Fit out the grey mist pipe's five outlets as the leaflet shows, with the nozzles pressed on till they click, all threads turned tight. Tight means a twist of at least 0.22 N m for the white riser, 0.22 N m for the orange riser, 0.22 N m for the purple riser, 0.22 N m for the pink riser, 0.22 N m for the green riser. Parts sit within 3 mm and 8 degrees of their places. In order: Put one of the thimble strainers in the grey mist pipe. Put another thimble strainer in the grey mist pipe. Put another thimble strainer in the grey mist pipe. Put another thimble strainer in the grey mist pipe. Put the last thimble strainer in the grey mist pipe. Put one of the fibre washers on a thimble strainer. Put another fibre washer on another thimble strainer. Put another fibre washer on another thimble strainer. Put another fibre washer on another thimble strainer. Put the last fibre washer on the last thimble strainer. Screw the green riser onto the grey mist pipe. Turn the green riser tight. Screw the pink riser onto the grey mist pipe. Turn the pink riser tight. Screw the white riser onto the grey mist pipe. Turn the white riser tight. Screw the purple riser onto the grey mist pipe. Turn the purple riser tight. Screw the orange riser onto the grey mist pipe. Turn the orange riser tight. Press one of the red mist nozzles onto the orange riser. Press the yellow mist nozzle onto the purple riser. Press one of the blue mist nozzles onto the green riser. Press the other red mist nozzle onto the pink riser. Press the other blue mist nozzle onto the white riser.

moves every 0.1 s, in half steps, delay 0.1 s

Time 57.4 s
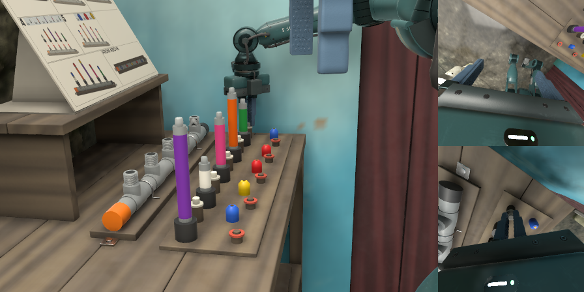C517 R512584557500600500587499549011e584510544 L515515351499600500497500600110e556479292

R500478500
R500466500
R498456499
R486444493
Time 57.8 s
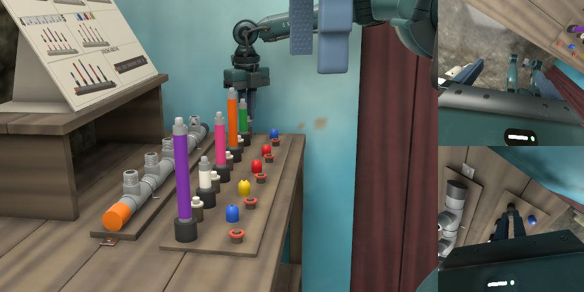C517 R512578557500600500587500549011e585510544 L515515351499600500497500600110e556479292

R466434488
R444434481
R427440473500498498500
R418450469e420460477
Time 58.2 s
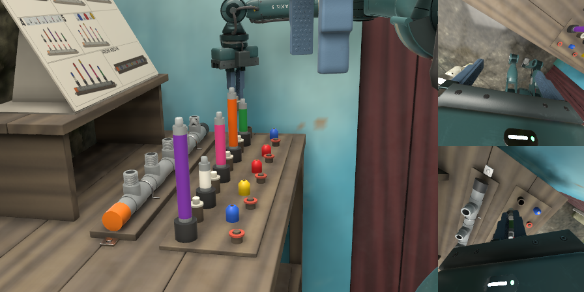C517 R503564554500600500587500549011e579507543 L515515351499600500497500600110e556479292

R414462468500500500500
R414482470
R425506471
R448524482
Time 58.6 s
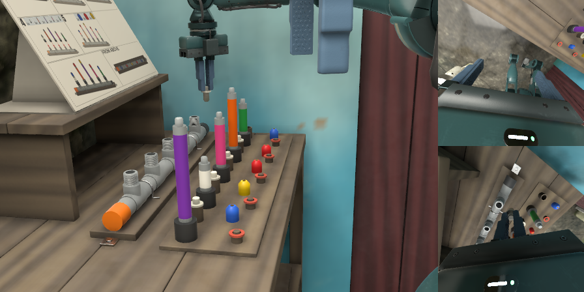C517 R484558547501600500587499549011e560500537 L515515351499600500497500600110e556479292

R471532491
R487526497
R496514499
R500506500
